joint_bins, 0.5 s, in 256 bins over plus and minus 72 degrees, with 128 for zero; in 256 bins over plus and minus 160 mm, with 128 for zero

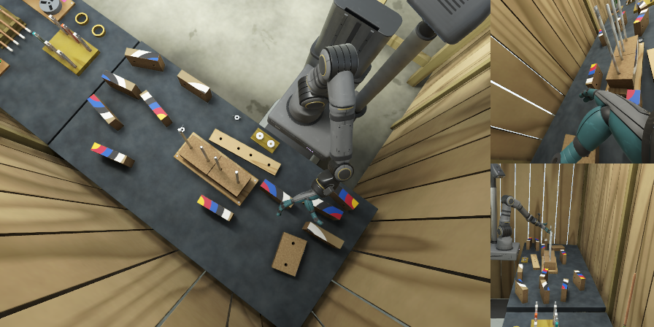R joints 52 0 98 131 92 -45 43, 459 211 248, 84 48 -26, 34 -83 -44, 81, tips 12 -32 89, 18 110 90, 3 111 91. Torso joints 507. Base. Camera 574 77 1296, -16 -11 -98, -59 81 0

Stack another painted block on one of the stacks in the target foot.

197 74 186 85 199 125 45 255 128 128 128 128 128 128 128 128 128 128 128 128 128
